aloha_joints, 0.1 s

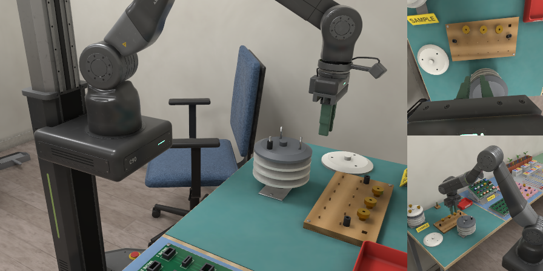R joints -15 44 76 0 60 19, 609 81 161, -1 0 -100, -6 -100 0, 22. Torso joints 509. Base. Camera 745 -754 480, -44 81 -39, 88 47 0
[-0.264, 0.773, 1.325, 0.001, 1.048, 0.326, 0.20, 0.509, 0.000, 0.000, 0.000]

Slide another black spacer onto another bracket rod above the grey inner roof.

[-0.286, 0.884, 1.186, 0.002, 1.069, 0.348, 0.20, 0.509, 0.000, 0.000, 0.000]
